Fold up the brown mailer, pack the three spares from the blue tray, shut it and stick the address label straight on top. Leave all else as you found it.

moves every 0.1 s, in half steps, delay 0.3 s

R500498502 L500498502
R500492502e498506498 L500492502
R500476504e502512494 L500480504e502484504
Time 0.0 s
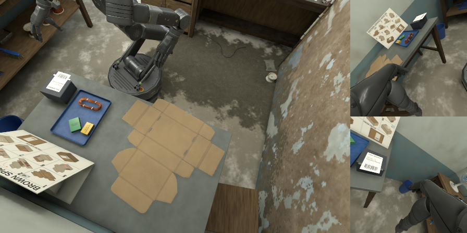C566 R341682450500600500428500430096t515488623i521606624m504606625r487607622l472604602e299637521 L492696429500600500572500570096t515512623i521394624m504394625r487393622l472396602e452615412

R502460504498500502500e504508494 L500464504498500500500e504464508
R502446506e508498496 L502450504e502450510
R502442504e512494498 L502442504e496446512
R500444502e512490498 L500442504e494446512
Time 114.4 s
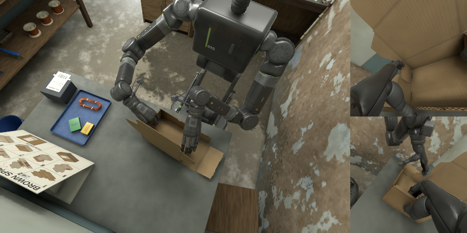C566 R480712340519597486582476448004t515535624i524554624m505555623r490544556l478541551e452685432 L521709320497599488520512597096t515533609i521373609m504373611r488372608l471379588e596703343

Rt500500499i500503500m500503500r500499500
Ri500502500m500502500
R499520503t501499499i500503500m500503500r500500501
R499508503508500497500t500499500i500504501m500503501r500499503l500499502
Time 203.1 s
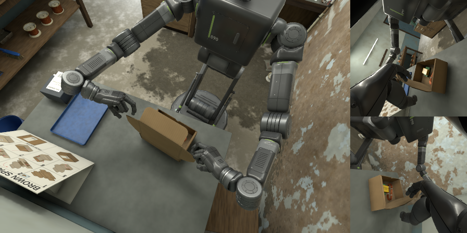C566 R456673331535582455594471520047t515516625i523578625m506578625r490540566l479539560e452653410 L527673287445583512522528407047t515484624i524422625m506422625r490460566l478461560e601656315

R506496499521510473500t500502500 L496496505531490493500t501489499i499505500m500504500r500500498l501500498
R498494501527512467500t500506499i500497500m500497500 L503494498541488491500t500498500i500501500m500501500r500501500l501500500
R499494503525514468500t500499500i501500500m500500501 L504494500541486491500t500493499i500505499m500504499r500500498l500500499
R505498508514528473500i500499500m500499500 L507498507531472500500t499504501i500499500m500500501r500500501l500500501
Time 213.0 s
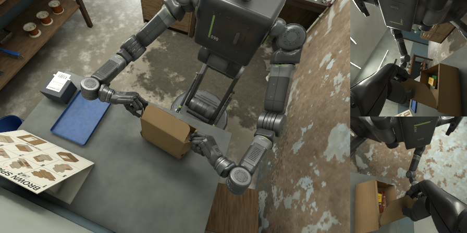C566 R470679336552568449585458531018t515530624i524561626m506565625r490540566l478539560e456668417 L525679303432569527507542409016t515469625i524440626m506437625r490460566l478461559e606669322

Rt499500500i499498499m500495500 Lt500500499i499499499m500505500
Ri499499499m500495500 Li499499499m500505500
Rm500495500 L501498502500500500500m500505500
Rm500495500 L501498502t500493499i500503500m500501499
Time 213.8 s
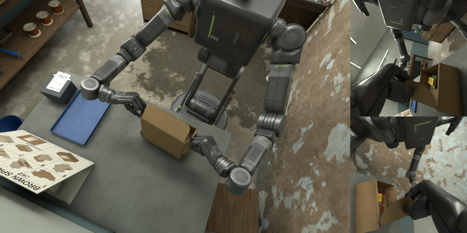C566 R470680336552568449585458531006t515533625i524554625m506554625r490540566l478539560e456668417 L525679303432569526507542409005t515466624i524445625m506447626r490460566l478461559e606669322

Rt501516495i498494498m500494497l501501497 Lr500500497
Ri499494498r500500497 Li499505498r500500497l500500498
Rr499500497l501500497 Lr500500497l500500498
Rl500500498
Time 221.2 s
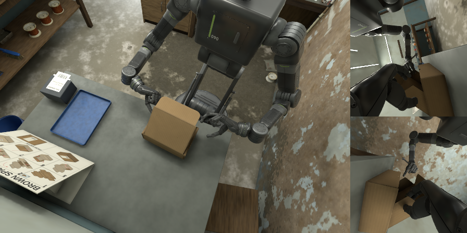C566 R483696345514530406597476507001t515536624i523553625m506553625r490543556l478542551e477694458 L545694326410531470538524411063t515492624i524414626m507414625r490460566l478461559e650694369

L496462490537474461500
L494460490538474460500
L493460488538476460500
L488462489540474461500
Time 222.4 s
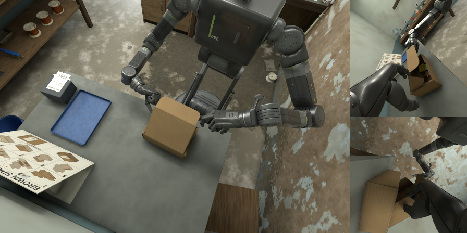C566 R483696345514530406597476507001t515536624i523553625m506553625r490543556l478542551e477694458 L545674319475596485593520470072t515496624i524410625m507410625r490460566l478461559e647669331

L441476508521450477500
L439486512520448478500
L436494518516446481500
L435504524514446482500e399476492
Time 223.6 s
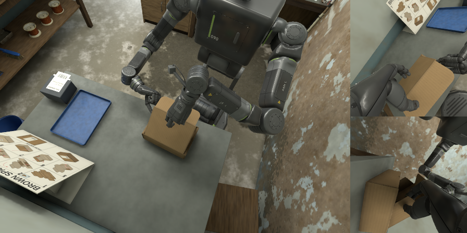C566 R483696345514530406597476507001t515537624i523553625m506553625r490543556l478542551e477694458 L508671332518596522563472572072t515496624i524410625m507410625r490460566l478461559e588649316

hold
hold
hold
Rt507517494m500494497 L507514503499490503500e508498495
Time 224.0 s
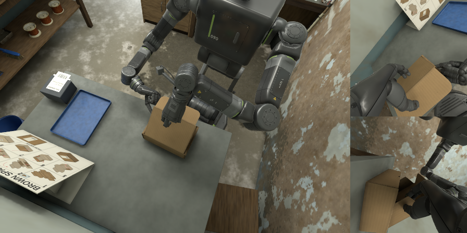C566 R483696345514530406597476507001t515537624i523553625m506553625r490543556l478542551e477694458 L505672333519595525555469578072t515496624i524410625m507410625r490460566l478461559e581644317

Rt507520492i498489495m500493496 L512530504499480503500e516496492
Rt507521492m500492496 L514536503501478502500e518494491
Rt506516494i498491496m499494497 L511528503501482502500e512490493
Rt502505498i499497499m499498499 L508516502500488500500e508494495
Rt500499500i500501500m500501500 Le503496498
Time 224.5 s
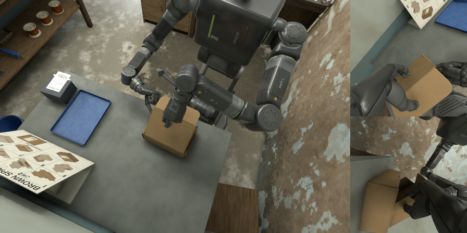C566 R483696345515530406597476507001t515537624i523552625m506553624r490543556l478542551e477694458 L506676334516595526550470581072t515496624i524410625m507410625r490460566l478461559e583644316

Rt500499500i500502500m500502500
Rt501498500i500502500m500502500
Rt501498500i500502500m500502500
Rt501494500i500507500m500507500r500499501l500499501
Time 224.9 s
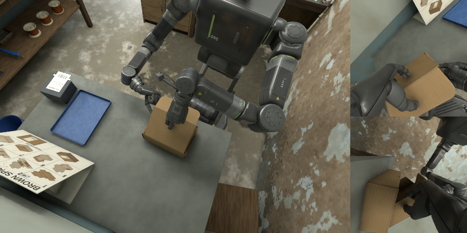C566 R483696345515531406597476507002t514536624i523553625m506553625r490543556l478542551e477694458 L507679334513595527542470585072t515496624i524410625m507410625r490460566l478461559e584643315

Rt501488500i500512500m500512500r500500503l500500503
Rt500491501i500511501r500499504l500499503
Rt500496501m500507501r500497504l501497504
Ri501503501r500498505l501498505
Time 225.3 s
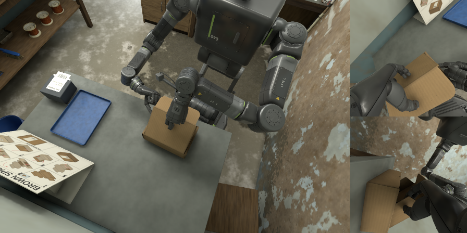C566 R483696345515531406597476508009t515533624i523557624m506557625r490543556l478541551e477694458 L507679334513595527542469585072t515496624i524410625m507410625r490460566l478461559e584643315

Rt500501500r500500504l500500503
Rr500500504l500501503
Rl501500502 Lt501501500
R504500502l501500501
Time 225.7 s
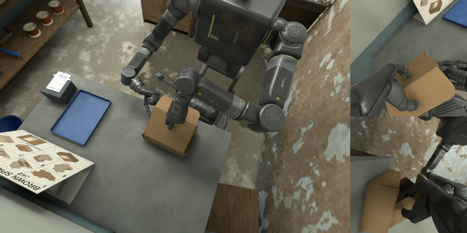C566 R483696345515531406597476508028t515525625i523568625m506568625r490540562l478539556e477694457 L507679334513595527542469585072t515496624i524410625m507410625r490460566l478461559e584643315

R509504518r500500501l501500501
R517508534
R520510544
R518508548t500498500i500502500m500502500
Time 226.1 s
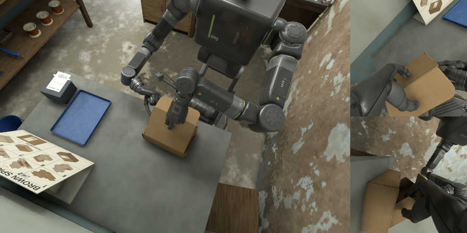C566 R483696345515531406597476508028t515525624i524568626m506568626r490540565l479539559e477694458 L507679334513595527542469585072t515497624i524410625m507410625r490460566l478461559e584643315

R499498552t500494500i500506500m500506500 Lt500499501
R477486557
R452474556502500499500
R437468546505502497500
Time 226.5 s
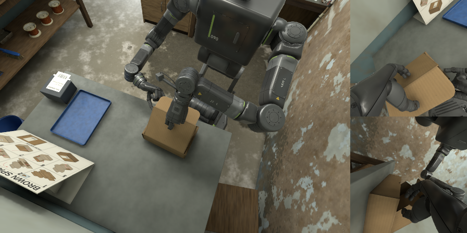C566 R486698353515531406597476508029t515525624i524569626m506569626r490540566l479539560e480694466 L507679334513595527542469585073t515497624i524410625m507410625r490460566l478461559e584643315

R443476519518510487500 L502500499t499501500i500501500m500501500
R461488491532520475500e464476503 Lt500495500i499504500m500504500r500500499l501500499
R470492471540526470500 Lt500488500i499507500m500507499r500500497l501500497
R471496464542526469500 Lt501484499i499508500m499508499
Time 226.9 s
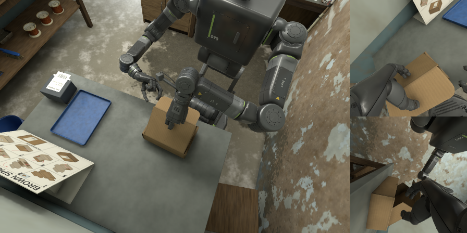C566 R477694364515532406597475507039t515520624i524574626m506574626r490540566l479539560e477690475 L507679334513595527542469585072t515497625i524410625m507410625r490460566l478461559e584643315

R470498460542524469500 Lt500489499i500504500m499505499r500500497l501500497
R471500457544526468500 Lt500498499i500499500m500500501r500500497l500500498
R472504451542526469500 Lt500504500i500497500m500498501l500500498
R474510443542526469500 Lt500506500i500496500m500497501r500500497l500500498
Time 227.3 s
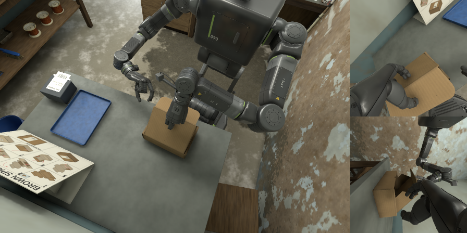C566 R469694361509553416589458483040t515520624i524574626m506574626r490540566l479539560e469685473 L507679334513595527542470585058t515488625i523416625m506414625r490460563l479461557e584643315

R478518431542526469500 Lt500507500m500497500r500499498l500499498
R482524422542526469500 Li501500500m501500500r500500505l500500504
R485526415542526469500 Lt500507500i501497500m500496500l500501505
R487526414542526469500
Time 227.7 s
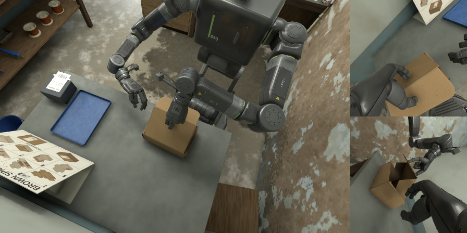C566 R463696351510574434573449454040t515519624i524574626m506574626r490540566l479539560e461681464 L507679334513595527542470585059t515487624i523414625m506414625r490460560l479461554e584643315

R489528418543526471500 Li500497500m500496500
R497528424541524472500 Lm500498500r500499501l500500501
R522528437526516481500 Lm500499500
R546528453512508493500 Lm500501500
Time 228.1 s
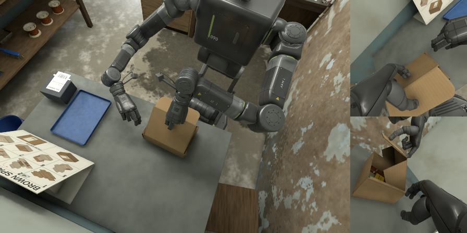C566 R459702335519588456550453428040t515519624i524574626m506574626r490540566l479539560e457679445 L507680334513595527542470585070t515495624i524411626m506410625r490460565l478461558e584643315

R553524476
R546514495500500500500
R528508504
R511502503
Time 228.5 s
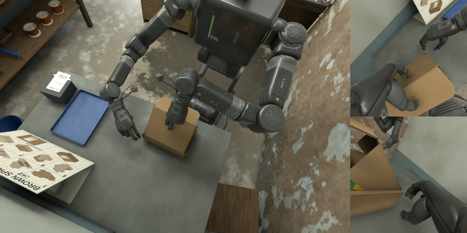C566 R462709322527592472535463414040t515519624i524574626m506574626r490540566l479539560e459678430 L507680334513595527542469585072t515496624i524410625m506409625r490460566l478461559e584643315

hold
hold
hold
Lm500501500
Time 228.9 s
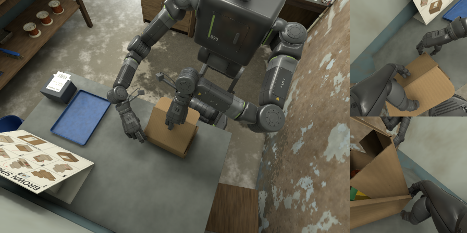C566 R468711322527592472535463414040t515519624i524574626m506574626r490540566l479539560e461680430 L507680334513595527542470585072t515496624i524410625m506409625r490460566l478461559e584643315

R504496502 L505498504
hold
R504498502 Lm500502501
hold
R503498501
Lm500502500
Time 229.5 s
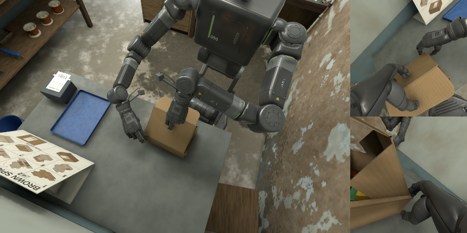C566 R468711322528592472535463414040t515519624i524574626m506574626r490540566l479539560e461680430 L507680334513595527543470585072t515496624i524410625m506409625r490460566l478461559e584643315

R504496502 L504504502493500504500
R504496507 L506514506482500509500
R503498508 L506520510473500514500
L506524513468500517500
L503526505468498517500
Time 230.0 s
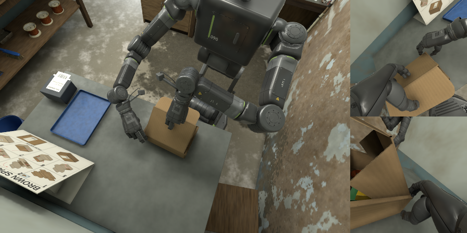C566 R469711322528592472535463414040t515519624i524574626m506574626r490540566l479539560e461680430 L507680334512596525543472586072t515497624i524410625m506410626r490460566l478461559e585643315

L500530496467498516500m500499500
Ri500499499 L494530487472500512500t500499500
L491530482484500508500e503506501
L490526476495500503500
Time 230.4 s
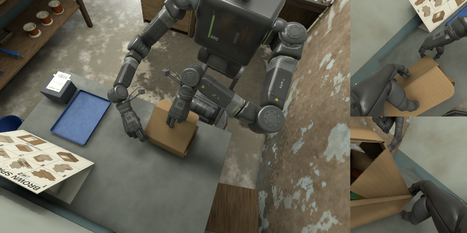C566 R469711323527592472535463414040t515519624i524575626m506574626r490540566l479539560e461680431 L507685335502600505544494589072t515497624i524410625m506411626r490460566l478461559e586646316

L490526473503500501500t501496501
L495520480506500499500t501494501
Ri500498500 L497510488t502493501
Lt502492501
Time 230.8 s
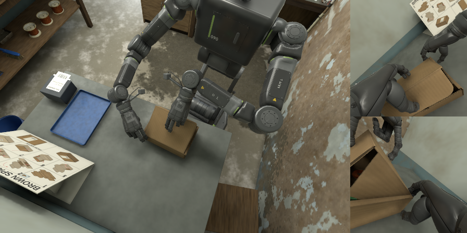C566 R469711323527592472535463414040t515519624i524575625m506574626r490540566l479539560e461680431 L505691332496600493544508589076t514500624i524410625m506410626r490460566l478461559e586647316

Lt502491501
Lt503490501
Lt503490501
hold
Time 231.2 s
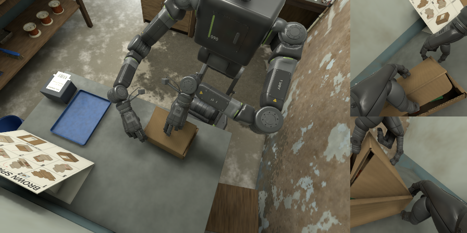C566 R469711323527592472535463414040t515519624i523574625m506574626r490540566l479539560e461680431 L504693329497600496545505589076t514501624i524410625m506410625r490460566l478461559e587648316

Lt503491501
hold
Lt503492500
hold
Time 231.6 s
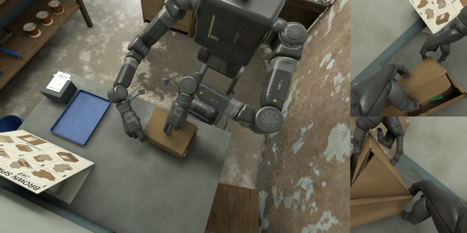C566 R469711323527592472535463414040t515519624i523574625m506574626r490540566l479539560e461680431 L504693329497600496545505589073t514498624i524410625m506409625r490460566l478461559e587648316

Lt503493500m500501499
Ri500499501
L504502502495500503500
L508510509485504507500t503494500
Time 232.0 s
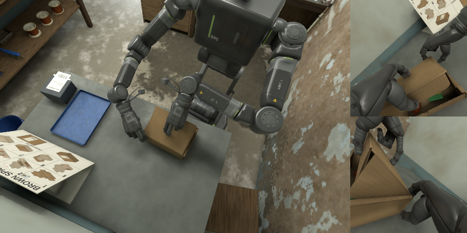C566 R469711323527592472535463414040t515519624i523574625m506574626r490540566l479539560e461680431 L504693329497600496545505589071t514496624i524410625m506409625r490460566l478461559e587648316

R504498502i501498500 L511518514482506509500m500501501
L512522516482504509500t502496501
Ri501498499 L510520515488502507500t501497501
L508518514493500504500t500497500
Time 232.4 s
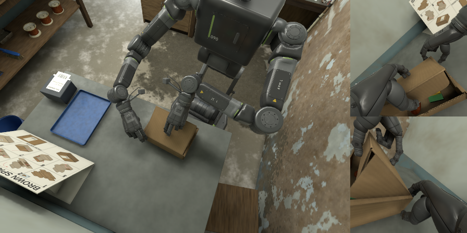C566 R469711323528592472535463414040t515519624i523574626m506574626r490540566l479539560e461680431 L504694329495599491546510588071t516494624i524409625m506409624r490460566l478461559e588649316

L507512512505500497500t499499500i499500500m500502500
L508508514521500489500t499500500
R497494499500502500500 L507506512528500485500t499502500i499500500m500502500e502492496
R487488494500506500500i500500499 L508510509525500487500t499501501m500504501
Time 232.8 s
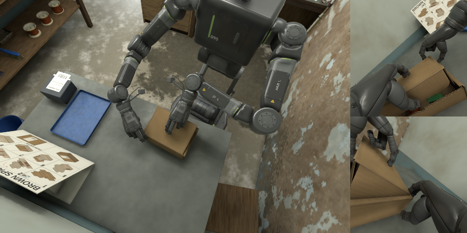C566 R469711323527592472535463414040t515519624i524574626m506574626r490540566l479539560e461680431 L506697332489598481546522586074t517496625i524407625m506406625r490460566l478461559e588652317

R472478496i500501500 L507512507520500490500t499502500i500500501m500504501
R460470508498504501500 L504514507518500491500t499502500m499505501
R449462524t500505500i500497501m500495500 L503512505516502492500t499503499i501499500
R438456541i500496500 L503512505515500493500m499506501
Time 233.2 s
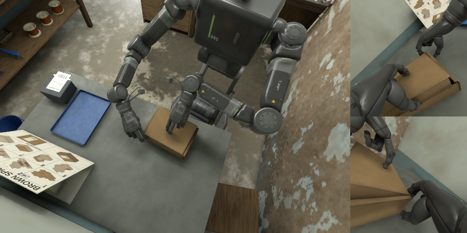C566 R468710322527592471533463413039t515519624i524573625m506574626r490540566l479539560e460680431 L507699334496600494547507588080t516499625i523405625m507402625r490460566l478461559e588651317

R446460538500502500500i499498499m500498499e472474527 L504510502510500494500
R472478520t501513497i499494499m500494498r500500498l500500498 L505508504507500496500m500505501
Rt500503499i500498500m500498499r500500499l500500499
Rt501508498i500495500m500495499r500500498l500500498 Lm501505501
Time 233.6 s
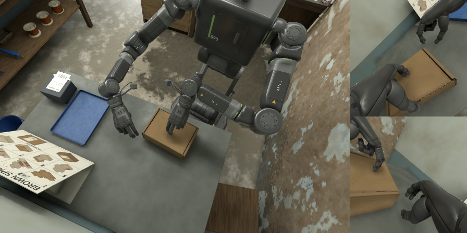C566 R457703326526592470532463413033t515523624i524571626m506571626r490540566l479539560e456676434 L507701334501600504547496588083t515502624i524405625m506404625r490460566l478461559e589652317

R503498501t500494501i500502500m500502501r500500501l500500501
R497494507498500501500i500502500 L505504504t500496500i500503500
R474480535495508503500m500503501 L506484501t500490500i500509500m500509500
R451466566490516504500 L506460494505502497500t500487500i500513500m500512500
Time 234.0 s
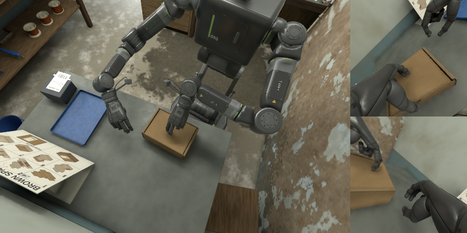C566 R453701329526592470531463413022t515530623i524567625m506567624r490540565l479539558e454674436 L507701334502600505547494588083t515502624i524405625m506404625r490460566l478461559e589652317

R437458588486520504500 L509444480501514502500t500487500i500512500m500511500
R438458593486520504500 L518450472499528506500t500488500i500511500m500512500
R440460589487520506500 L524466466498542508500t500496500i500502500m500502500
R441460586489518505500 L524478464498552508500t501486498i499507499m500507498r500500498l501499498e581474478
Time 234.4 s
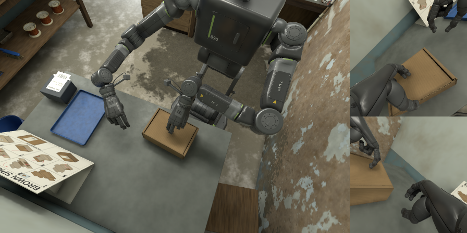C566 R448698335523591466527460412029t515525624i524569625m506569625r490540566l479539560e453673444 L508698334503600507548492588066t515494624i524413625m506412625r490460566l478461559e589650316

R441462586488518503500 L526486463496558509500t500499500i500503500m500504500r499500500l501500500
R440462589488520503500 L528490461496560509500t500494500i500505500m500505500
R440464589488520503500 L529492459495560510500t501484497i499510499m500510498r500500498l500500499
R436466590486520504500 L530490458495560510500t499502500i500499500m500500501r500500501l500500501
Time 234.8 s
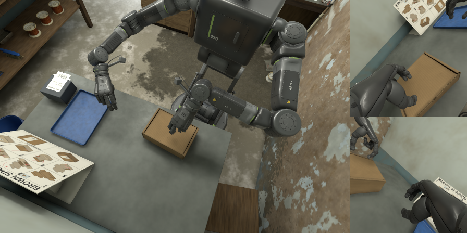C566 R434689353514588454516453413029t515525624i524569625m506569625r490540566l479539560e451669465 L511690328501600505570496572046t515482624i524422625m506420625r490460566l479461559e602645312

R431480585486520504500 L532492457496558509500t499507501m500498501l500500501
R427494583483522503500e539522540 L531492455497558511500
R422510579483522503500e539536521 L530494453497558511500m500498500
R417522575483522503500e537544503 L530492453495560510500
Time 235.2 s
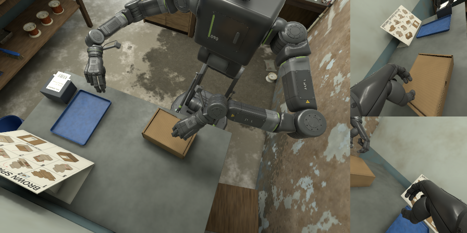C566 R421682371505583445505444417029t515525624i524569625m506569625r490540566l479539560e455665482 L516689319496600502593503536025t516470623i523431625m506430624r490460565l479461558e619641310

R413528573480522503500e531544490 L530492453495560510500
R417528571480522503500 L529492459496556509500
R419528571482522502500 L520496476500536507500
R422526567482522502500 L509498492500516504500
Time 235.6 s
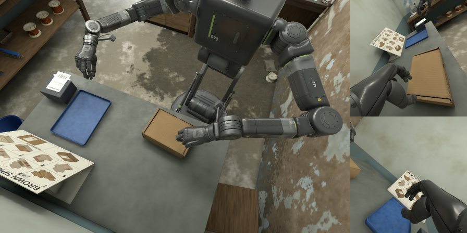C566 R404682388493576435494435424029t515525624i524569625m506569625r490540566l479539560e463671487 L522687310490599503599510495042t515481624i524425625m506425625r490460566l479461560e628639311

R432524561485520502500
R443518549488516503500
R469510529494510501500
L502498499
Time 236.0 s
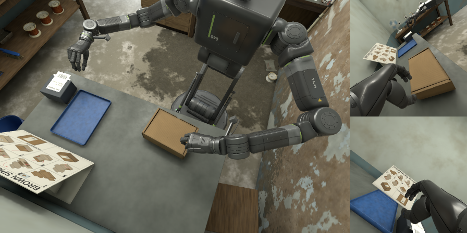C566 R386688402482566427485425436029t515525624i524569625m506569625r490540566l479539560e467678483 L525686304485599505594515469042t515481625i524425625m506425625r490460566l479461560e629641311

R502498499
hold
hold
hold
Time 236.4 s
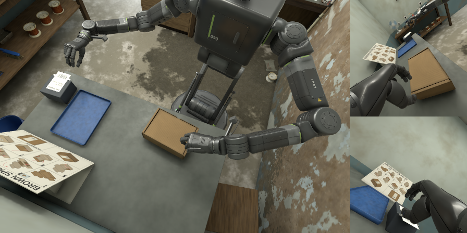C566 R378691409476562425481421442029t515525624i524569625m506569625r490540566l479539560e466680479 L525687305486599505594515469042t515481625i524425625m506425625r490460566l479461560e629641311

hold
R502496499 L502500499499500498500
hold
L502500499
hold
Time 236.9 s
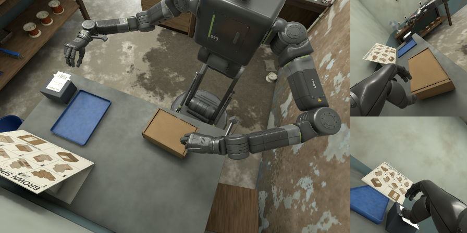C566 R378691409475562425480421441029t515525624i524569625m506569625r490540566l479539560e466680479 L525686305486599505594515469042t515481625i524425625m506425625r490460566l479461560e629641311

hold
B500496500
B500485500
B500471500
B499461501
B499460501
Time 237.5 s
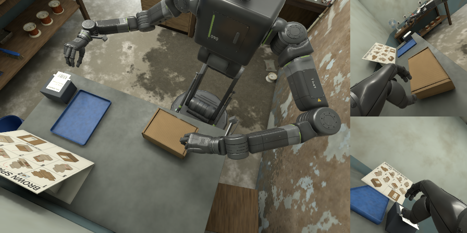C566 R378690409475562425481421441029t515525624i524569625m506569625r490540566l479539560e465680479 L525687304486599504594514469042t515481625i524425625m506425625r490460566l479461560e628641312

B500468500
B500481500
hold
hold
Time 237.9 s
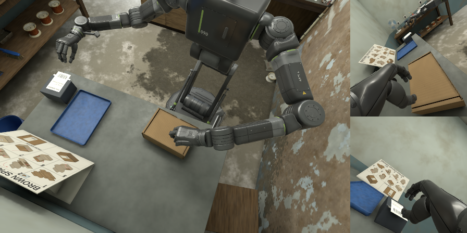C566 R365691417476562425480421441029t515525624i524569625m506569625r490540566l479539560e453680487 L512687313487599504594514469042t515481625i524425625m506425625r490460566l479461560e616641320

hold
hold
hold
hold
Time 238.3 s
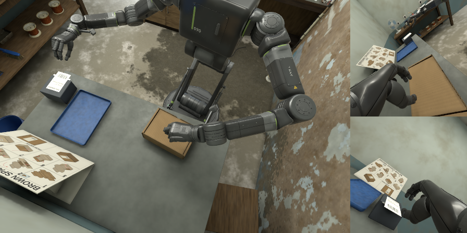C566 R362690419475562425481421441029t515525624i524569625m506569625r490540566l479539560e449680490 L509687315486599504594514469042t515481625i524425625m506424625r490460566l479461560e613641323

hold
hold
hold
hold
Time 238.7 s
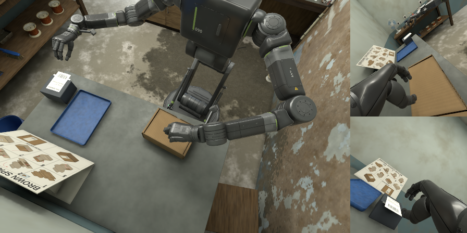C566 R361691419476562425480421441029t515525624i524569625m506569625r490540566l479539560e449680489 L508687315487599504594514469042t515481625i524425625m506424625r490460566l479461560e612641322

R497522495490500504500
R493546488478500506500
R492562479470500509500
R492556472471500511500
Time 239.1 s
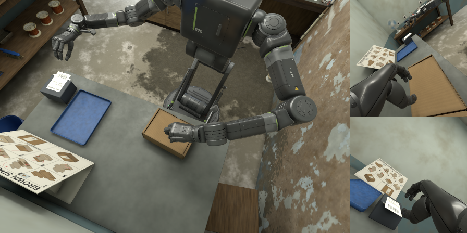C566 R362690419476562425481421441029t515525624i524569625m506569625r490540566l479539560e449680490 L509687315486599504594514469042t515481625i524425625m506424625r490460566l479461560e612641322

R493544462481500507500
R492530456490500504500
R491516459
R492506465
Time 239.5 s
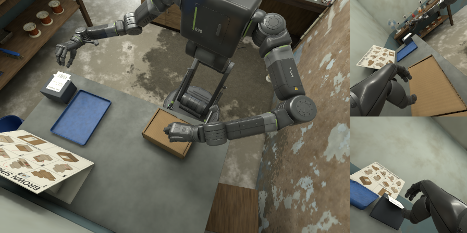C566 R359701415473546416485411456029t515525624i524569625m506569625r490540566l479539560e447684475 L509687315487599504594514469042t515481625i524425625m506424625r490460566l479461560e612641322

R497500480
R500498493
hold
Rt500502500i500499500m500498500
